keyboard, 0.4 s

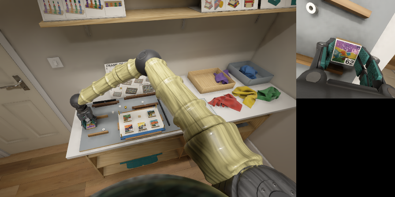R -406 767 530, 0 100 0, -95 0 -30, 57. Base. Head -24 44. Camera 1652, 0 70 72, 100 0 0

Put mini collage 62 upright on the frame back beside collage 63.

> d6 r30 w1 e2 x10
